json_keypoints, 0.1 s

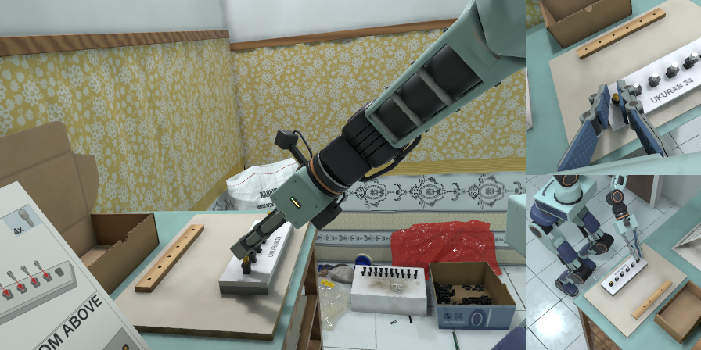R 499 -125 88, 66 -38 -65, -50 -87 -1, 15. Base. Camera 456 513 396, 1 -96 -29, -99 2 -11
{"arm": {"points": [420.1, -79.2, 165.7, 507.9, -109.5, 87.7, 490.4, -139.6, 87.5]}, "base": [0.0, 0.0, 0.000]}

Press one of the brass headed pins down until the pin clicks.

{"arm": {"points": [420.5, -79.1, 169.6, 507.9, -109.5, 91.3, 490.4, -139.6, 91.2]}, "base": [0.1, 0.0, 0.000]}
